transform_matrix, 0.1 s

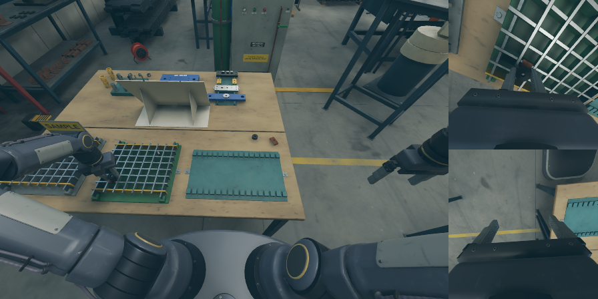R 294 -487 259, 0 0 -100, 0 100 0, 110. L 383 489 67, 0 0 -100, 42 -91 0, 31. Base. Camera 46 3 722, 60 2 -80, 3 -100 0
right matrix: -1.000 0.000 -0.002 0.294 0.000 1.000 0.000 -0.487 0.002 0.000 -1.000 0.259; gripper: 0.110
left matrix: 0.909 0.417 -0.001 0.383 0.417 -0.909 0.002 0.489 0.000 -0.002 -1.000 0.067; gripper: 0.031
base: 0.000 0.000 0.000

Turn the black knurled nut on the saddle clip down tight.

left matrix: 0.908 0.418 0.001 0.383 0.418 -0.908 -0.002 0.489 0.000 0.002 -1.000 0.067; gripper: 0.046
